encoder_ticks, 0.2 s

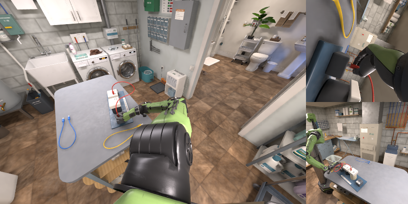R joints -26 59 69 54 -28, 426 -496 89, 97 -16 -20, 18 98 9, 10, tips 14 34 124, 23 58 126, 7 59 125, -10 43 55. Torso joints 811. Base. Head -77 44. Camera 67 -80 691, 16 -70 -69, -98 -22 0
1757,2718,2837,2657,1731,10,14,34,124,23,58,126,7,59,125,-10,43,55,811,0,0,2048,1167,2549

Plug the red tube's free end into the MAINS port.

1757,2713,2837,2653,1729,0,19,56,116,21,45,121,6,50,121,-10,43,55,811,0,0,2048,1167,2549
